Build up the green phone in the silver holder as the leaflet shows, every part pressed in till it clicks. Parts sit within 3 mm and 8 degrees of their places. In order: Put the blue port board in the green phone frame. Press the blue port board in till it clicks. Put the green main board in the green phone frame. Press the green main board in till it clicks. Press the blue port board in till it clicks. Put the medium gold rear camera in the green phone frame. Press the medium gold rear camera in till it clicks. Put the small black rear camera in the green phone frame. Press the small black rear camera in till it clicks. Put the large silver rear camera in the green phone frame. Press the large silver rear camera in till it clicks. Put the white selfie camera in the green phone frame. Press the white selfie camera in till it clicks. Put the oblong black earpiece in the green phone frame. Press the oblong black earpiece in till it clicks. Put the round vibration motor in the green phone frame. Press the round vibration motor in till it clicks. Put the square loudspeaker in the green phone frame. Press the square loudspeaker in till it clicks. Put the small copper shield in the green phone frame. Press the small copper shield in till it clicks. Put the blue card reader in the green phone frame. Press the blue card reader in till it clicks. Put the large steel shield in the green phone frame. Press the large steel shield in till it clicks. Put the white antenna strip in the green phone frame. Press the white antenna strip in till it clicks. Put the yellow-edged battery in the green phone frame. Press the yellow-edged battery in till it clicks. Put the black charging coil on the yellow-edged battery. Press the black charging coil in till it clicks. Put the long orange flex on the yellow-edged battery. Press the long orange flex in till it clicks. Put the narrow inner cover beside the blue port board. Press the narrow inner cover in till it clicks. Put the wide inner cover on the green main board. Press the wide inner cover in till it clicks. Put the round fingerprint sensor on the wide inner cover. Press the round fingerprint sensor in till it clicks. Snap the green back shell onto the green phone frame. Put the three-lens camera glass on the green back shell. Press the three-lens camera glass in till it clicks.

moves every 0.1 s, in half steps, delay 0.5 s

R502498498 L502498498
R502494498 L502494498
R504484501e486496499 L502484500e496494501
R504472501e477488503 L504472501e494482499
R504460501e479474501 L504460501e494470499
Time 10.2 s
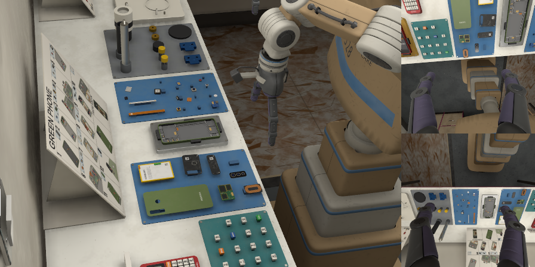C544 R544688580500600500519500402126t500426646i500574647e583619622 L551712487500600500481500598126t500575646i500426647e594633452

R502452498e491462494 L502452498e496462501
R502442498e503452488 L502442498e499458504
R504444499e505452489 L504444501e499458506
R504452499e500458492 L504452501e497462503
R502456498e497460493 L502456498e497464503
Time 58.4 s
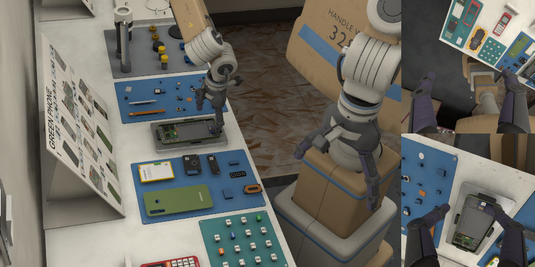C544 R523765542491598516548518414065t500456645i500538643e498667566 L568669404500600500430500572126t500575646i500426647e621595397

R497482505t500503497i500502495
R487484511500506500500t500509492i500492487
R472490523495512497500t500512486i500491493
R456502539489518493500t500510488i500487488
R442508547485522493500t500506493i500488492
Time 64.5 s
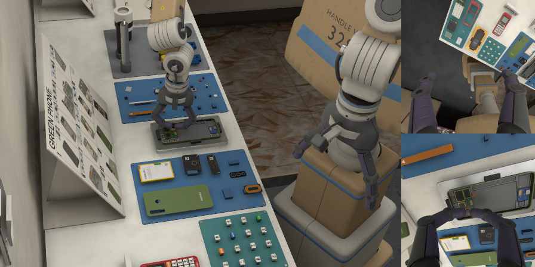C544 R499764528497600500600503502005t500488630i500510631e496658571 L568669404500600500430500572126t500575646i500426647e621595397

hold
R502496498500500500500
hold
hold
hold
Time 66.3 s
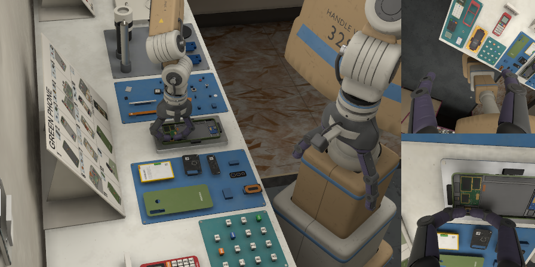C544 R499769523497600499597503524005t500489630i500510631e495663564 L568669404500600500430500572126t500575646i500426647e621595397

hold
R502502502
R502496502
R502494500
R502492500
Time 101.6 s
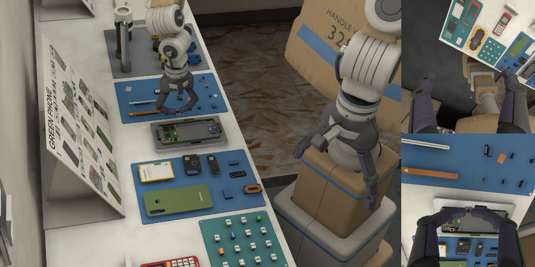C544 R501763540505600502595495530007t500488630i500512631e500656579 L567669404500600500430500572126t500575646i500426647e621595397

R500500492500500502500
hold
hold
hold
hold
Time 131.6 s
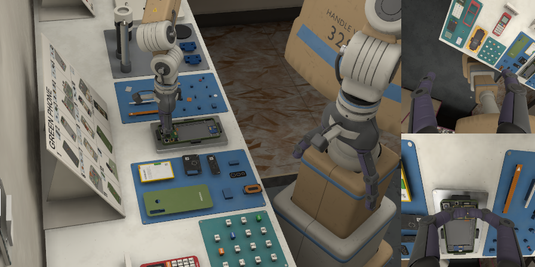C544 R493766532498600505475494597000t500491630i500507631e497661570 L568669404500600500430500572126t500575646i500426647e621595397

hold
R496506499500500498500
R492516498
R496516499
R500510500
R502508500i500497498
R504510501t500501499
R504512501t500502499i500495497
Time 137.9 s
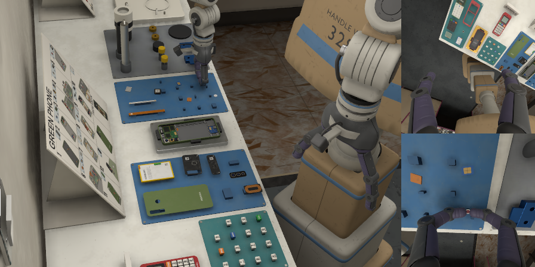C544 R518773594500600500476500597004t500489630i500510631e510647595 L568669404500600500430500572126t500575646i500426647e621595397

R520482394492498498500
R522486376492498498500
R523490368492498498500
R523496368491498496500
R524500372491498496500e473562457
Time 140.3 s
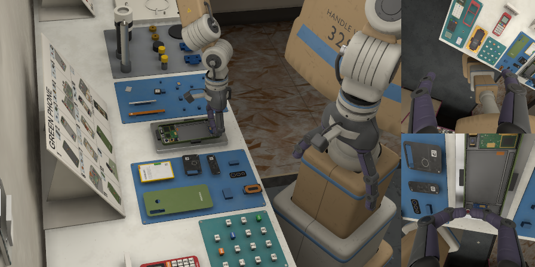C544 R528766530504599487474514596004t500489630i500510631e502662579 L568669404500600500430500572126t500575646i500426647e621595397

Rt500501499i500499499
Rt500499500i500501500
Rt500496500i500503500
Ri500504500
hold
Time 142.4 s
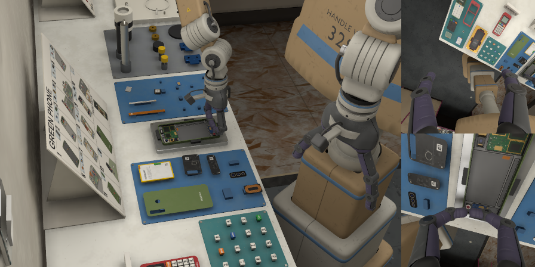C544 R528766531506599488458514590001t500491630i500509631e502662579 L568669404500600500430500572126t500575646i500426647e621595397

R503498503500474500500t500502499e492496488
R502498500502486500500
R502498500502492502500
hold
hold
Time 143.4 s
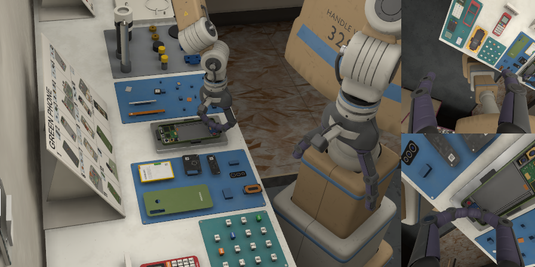C544 R529766532509599495414510549000t500493630i500506631e499663575 L568669404500600500430500572126t500575646i500426647e621595397

R499506494
R496516489
R498516491i500498498
R500510498
R502508500t500501499
R502510502t500502499i500496498
R502512502500500500500t500503499i500495498
R502512502
R502512500
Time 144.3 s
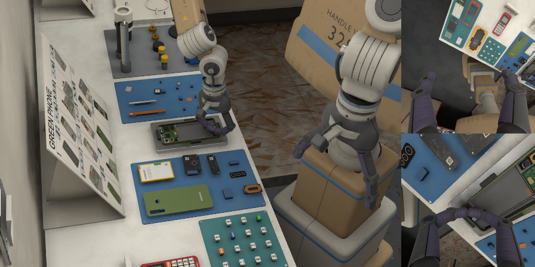C544 R528769531509599495414510550000t500493630i500506631e499665573 L568669404500600500430500572126t500575646i500426647e621595397

hold
hold
R504504501t500502501i500497501
R504496501t500498502i500502502
R504486501t500493502i500507502
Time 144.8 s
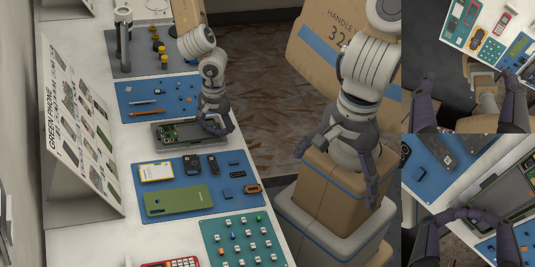C544 R528770531509599494414511549000t500493628i500505628e499665573 L568669404500600500430500572126t500575646i500426647e621595397

R499476504500502500500t500492502i500508502
R483474519500512502500t500488501i500512501
R467478540502524502500
R447484564503538503500i500507500
R429486580503548503500
R418490592505554505500
R415494594505556505500
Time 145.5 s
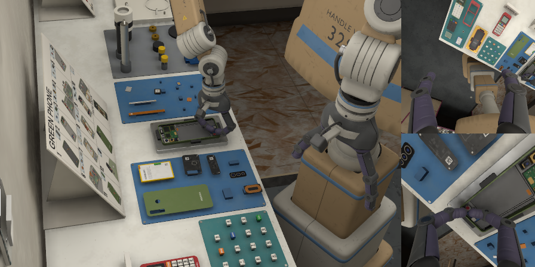C544 R528768531509599494414511550006t500488630i500510630e499664574 L567669404500600500430500572126t500575646i500426647e621595397

R413498597505560503500
R415502594505558503500
R426508584505550503500
R434510573505544503500
R450508557505534503500
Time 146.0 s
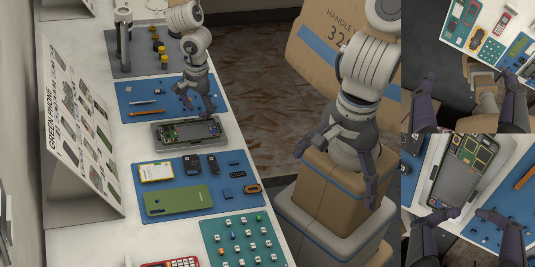C544 R513765548505600495436507576024t500479630i500520630e504651587 L568669405500600500430500572126t500575646i500426647e621595397

R465506539503524503500
R478506524502516500500
R491504514502510500500
R499500506
hold
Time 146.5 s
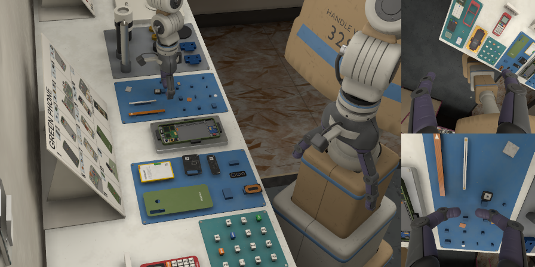C544 R491766571501600498479502598025t500479630i500520630e507646592 L568669404500600500430500572126t500575646i500426647e621595397

R502496500
hold
hold
hold
R504508499
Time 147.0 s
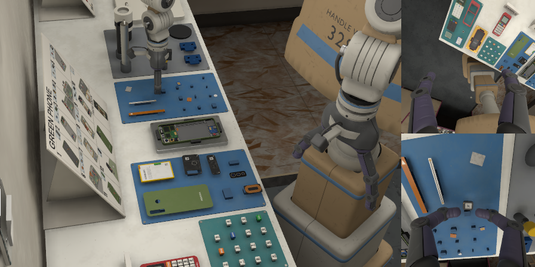C544 R486768578500600500493500600025t500479630i500520630e506647591 L568669404500600500430500572126t500575646i500426647e621595397

R506518499
R504520501
R504516501
R502510500
R502504498
R502500500
hold
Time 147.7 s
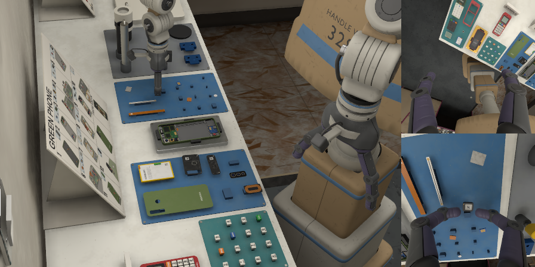C544 R486770578500600500492500600025t500479630i500520630e506649590 L568669404500600500430500572126t500575646i500426647e621595397

hold
Rt500507500i500495500
hold
Ri500495500
Rt500499500i500499500
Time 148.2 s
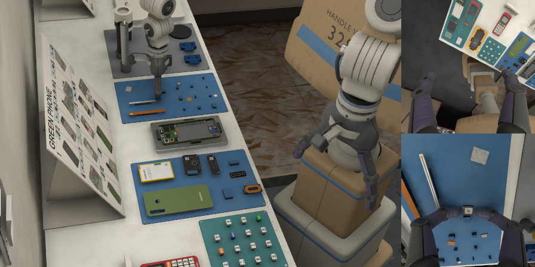C544 R486773578500600500492500600025t500479630i500520630e505651589 L568669404500600500430500572126t500575646i500426647e621595397

Rt500500498i500496498
Rt500501498i500495497
hold
Rt500503499
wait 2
R502490500
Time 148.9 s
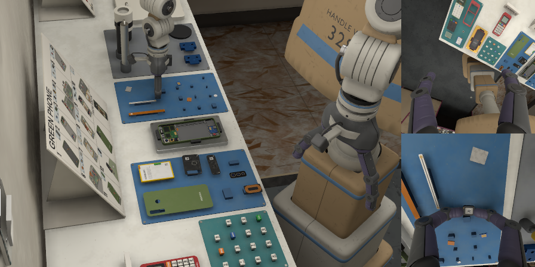C544 R486773578500600500492500600017t500483630i500517631e505651589 L568669404500600500430500572126t500575646i500426647e621595397

R502480500
R502468498
R507460495500498500500
R520464484
R538474469500496500500
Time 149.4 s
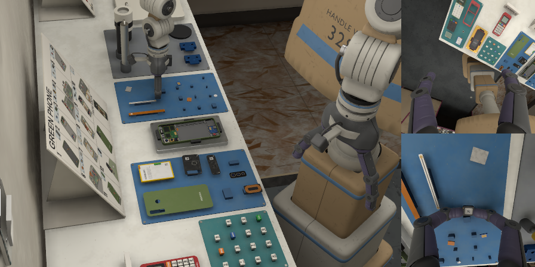C544 R486773578500600500492500600016t500483630i500516630e505651589 L568669404500600500430500572126t500575646i500426647e621595397

R554482453502492500500
R569484440502490500500
R579486430502490500500
R584490427502490500500
R584496425502490498500
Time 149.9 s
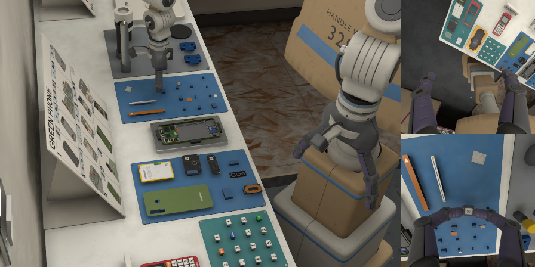C544 R487766577500600500492500600016t500483630i500516630e507646592 L568669404500600500430500572126t500575646i500426647e621595397

R582500426504490499500e475548457
R575504433504492501500e473552449
R562506444502492500500
R550506458502494500500
R540506470502496500500
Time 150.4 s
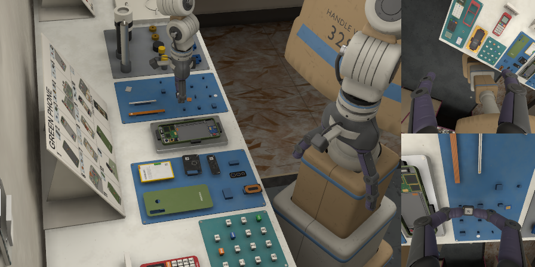C544 R504763561499600502484498599016t500483630i500516630e506647591 L568669404500600500430500572126t500575646i500426647e621595397

R525506481500496500500
R514504491
hold
R504498499
hold
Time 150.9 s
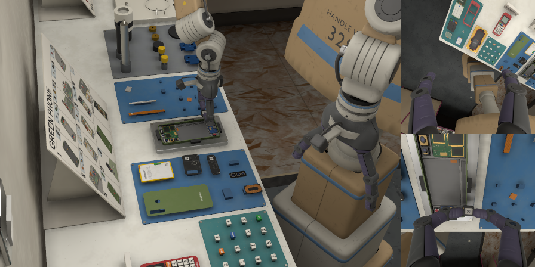C544 R522765545499600504476495597016t500483630i500516630e501659580 L568669404500600500430500572126t500575646i500426647e621595397

hold
hold
hold
hold
R502504500
R502510500502498500500
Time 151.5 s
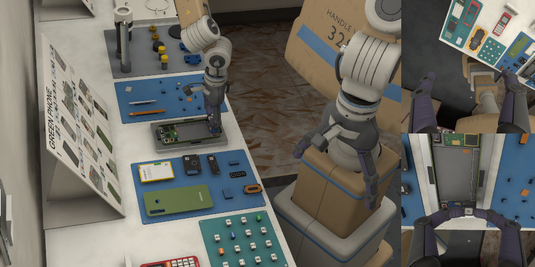C544 R525766542499600504475495597016t500483630i500516630e500663576 L568669404500600500430500572126t500575646i500426647e621595397

R502512500
R502508500
R504504501
Ri500496499
R502500500t500501500i500499500
R502498500t500499500i500501500
Rt500497500i500503500
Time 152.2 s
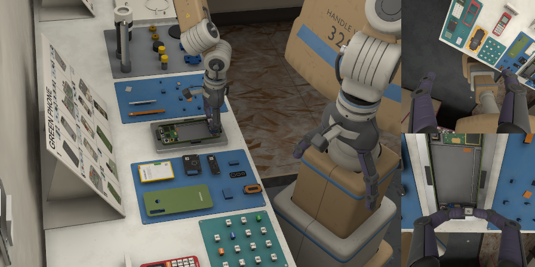C544 R525768542499600505474495596016t500483630i500516630e500664575 L568669404500600500430500572126t500575646i500426647e621595397

hold
Rt500497500
hold
hold
hold
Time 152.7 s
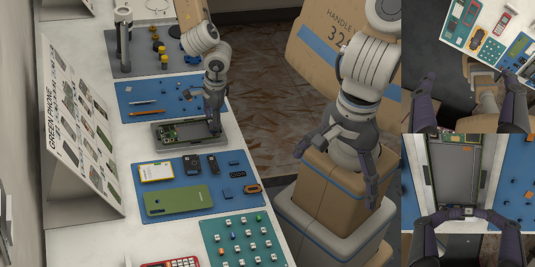C544 R525769542499600505474495596017t500483630i500517630e500665575 L568669404500600500430500572126t500575646i500426647e621595397

R502494500
R502488500
R502484500
R504482501t500506500i500496500
R512484503
R520490502t500506500i500495500
R518496504t500503500i500495500
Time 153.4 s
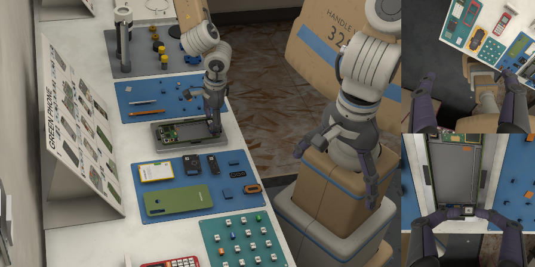C544 R525769542499600505474495596023t500480630i500519630e500664575 L568669404500600500430500572126t500575646i500426647e621595397

R514498503t500502500i500495500
Rt500502500i500495500
Rt500503500i500495500
Rt500504500i500495500
Rt500504500i500495500
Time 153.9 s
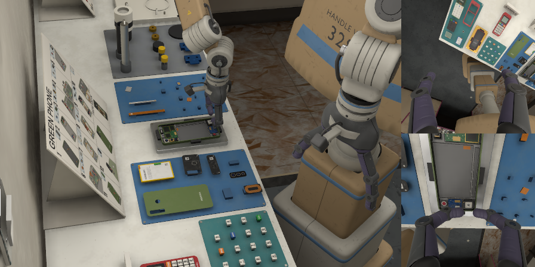C544 R527766542499600505474495596014t500485630i500516630e500663576 L568669404500600500430500572126t500575646i500426647e621595397

Rt500504500i500495500
Rt500504500i500497500
Rt500500499i500499499
Rt500502498i500496498
R500498498
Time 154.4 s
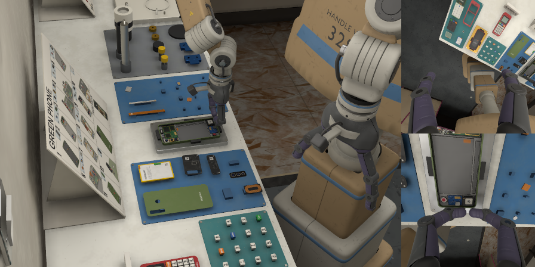C544 R528766543499600505474495596003t500489630i500509630e501664576 L568669404500600500430500572126t500575646i500426647e621595397

R493506496
R483516494
R486516497
R496510499
R502504500
R502502500
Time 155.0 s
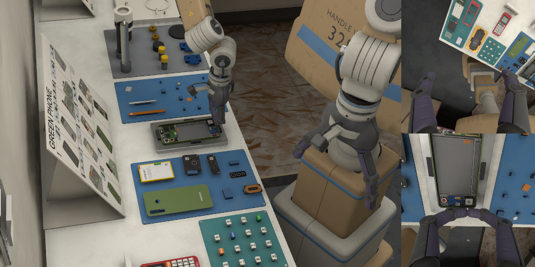C544 R528766542499600505474495596000t500492630i500505630e501664576 L568669404500600500430500572126t500575646i500426647e621595397

R502504500t500503499i500495497
R502508500
R502512500
R502514502
hold
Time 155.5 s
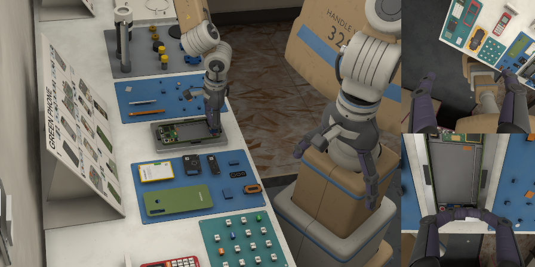C544 R525769542499600505474495596000t500492629i500505630e501665575 L568669404500600500430500572126t500575646i500426647e621595397

hold
hold
R502504502t500501501i500496500
R502498502t500497502i500501501
R502486502t500493502i500507502
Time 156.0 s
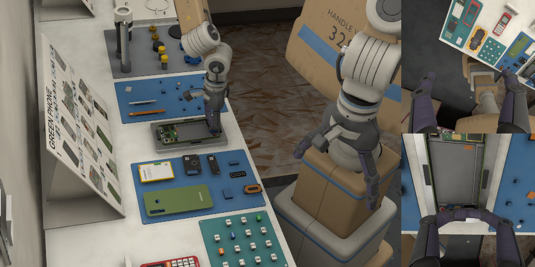C544 R525770541499600505474495596000t500493627i500506628e501665575 L568669404500600500430500572126t500575646i500426647e621595397

R499476506t500493502i500509502
R491474523498506500500t500492501i500510501
R480480545498514500500
R466486570496522499500
R455490584496526499500
R452498588496526501500
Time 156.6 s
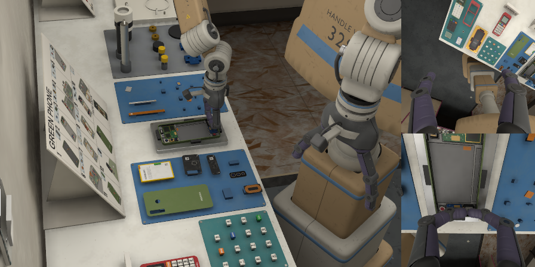C544 R525768542499600505474495596003t500489629i500509630e501665576 L567669405500600500430500572126t500575646i500426647e621595397

R458506579496524501500
R468508560496518501500
R477508546498514502500
R488506528498508502500
R494504517498506500500
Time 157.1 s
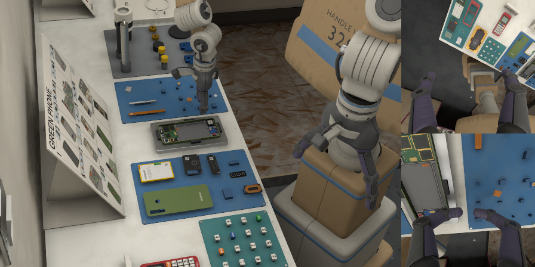C544 R517765557500600503490497599018t500482630i500517631e505652588 L568669405500600500430500572126t500575646i500426647e621595397

R498502508
hold
hold
hold
hold
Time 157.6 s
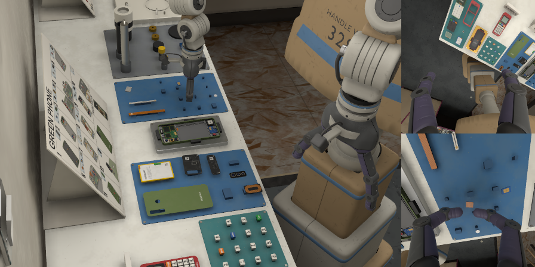C544 R510768570500600500503500600018t500482630i500517631e508646593 L568669404500600500430500572126t500575646i500426647e621595397

R504510499
R506522499
R506524499
R502518500502500502500
R502512500
hold
R502500498
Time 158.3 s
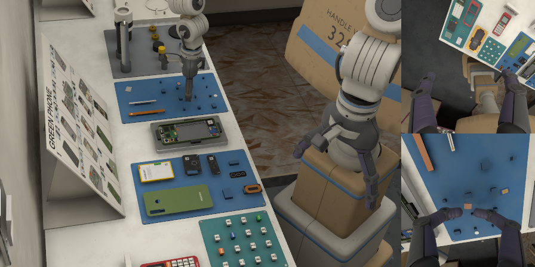C544 R509769571500600500504500600018t500482630i500517631e508647593 L568669404500600500430500572126t500575646i500426647e621595397

Rt500505500i500495500
hold
hold
Rt500503501i500496501
Rt500499500i500498499
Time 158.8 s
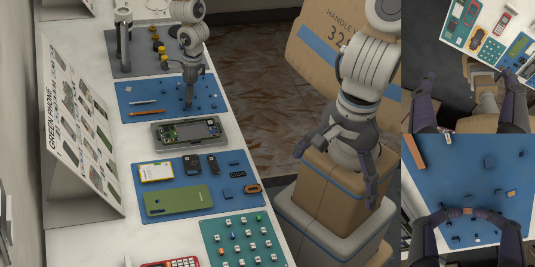C544 R510774571500600500504500600018t500482630i500517630e507651591 L568669404500600500430500572126t500575646i500426647e621595397

R502500500t500501498i500495497
hold
Rt500503499i500495498
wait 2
R502490498
R502482500
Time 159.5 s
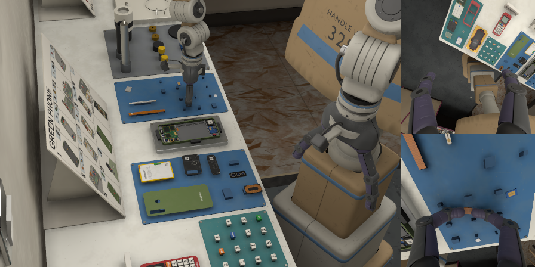C544 R510774571500600501504499600011t500486629i500513630e507651591 L568669404500600500430500572126t500575646i500426647e621595397

R502468500
R501458496500498500500
R495462476498494500500
R488472452498490500500
R480480424498486500500
R472482404498482500500
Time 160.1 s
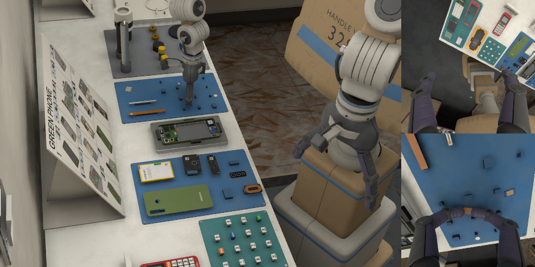C544 R510772571500600500504500600010t500486630i500513630e507650591 L567669404500600500430500572126t500575646i500426647e621595397

R469488393498480502500
R468494388496480501500e463542436
R470500395496480499500e464540432
R473504410498482500500
R484508435498488500500
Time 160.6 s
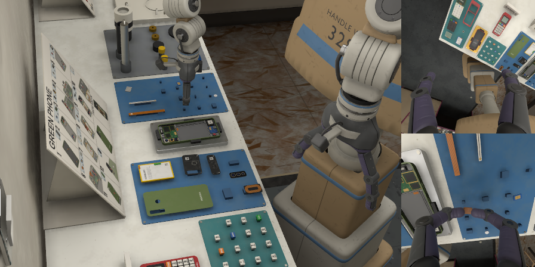C544 R506765559500600499496501600010t500486630i500513630e507647592 L568669404500600500430500572126t500575646i500426647e621595397

R488508452498492502500
R494506470500494502500
R498502483500496500500
R499500494
R502498498
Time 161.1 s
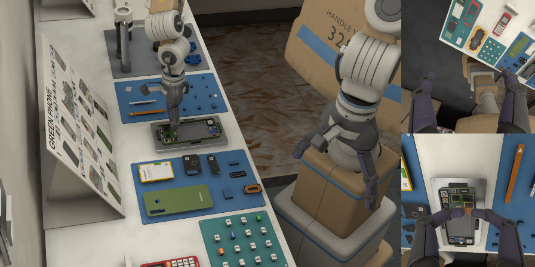C544 R498765533500600496479504598010t500486630i500513630e499657578 L567669404500600500430500572126t500575646i500426647e621595397

hold
hold
hold
hold
hold
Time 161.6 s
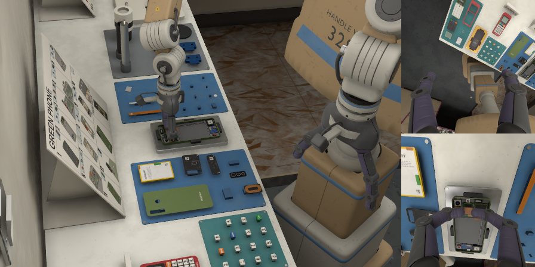C544 R496767527501600496475504597010t500486630i500513630e497660572 L568669404500600500430500572126t500575646i500426647e621595397

R502504500500502502500
R503512503500504502500
R503512503
R502508500
hold
R502500500i500496498
Rt500501500i500499500
R504498501t500499500i500501500
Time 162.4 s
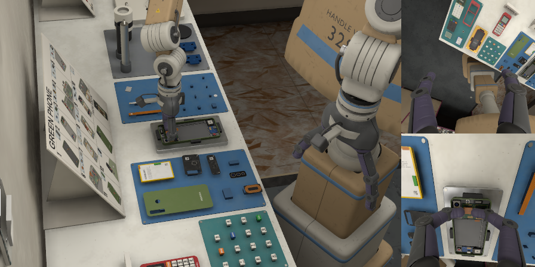C544 R496768527500600495477504597010t500486630i500513630e497661571 L568669404500600500430500572126t500575646i500426647e621595397

Rt500496500i500503500
Ri500504500
Ri500503500
hold
Rt500498501
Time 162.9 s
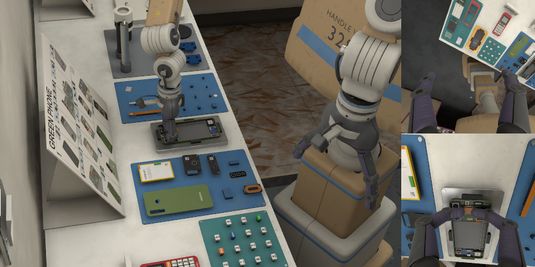C544 R496770527500600495477504597010t500486630i500513631e497662571 L568669404500600500430500572126t500575646i500426647e621595397

R502496498t500498501
R502494498
R502490498
R502482498t500498501
R504480501500500500500t500504501i500495500
R509484504500498498500t500506500
R514490503498496498500i500495500
